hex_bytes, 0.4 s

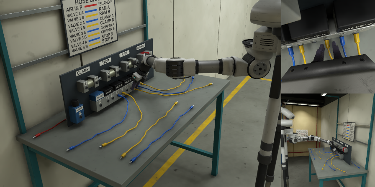R -69 706 1682, -39 88 27, 56 0 83, 26. Base. Camera 769, -2 41 91, 100 4 0

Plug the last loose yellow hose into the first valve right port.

7D57FC70A7A07FF8B2C34800800800
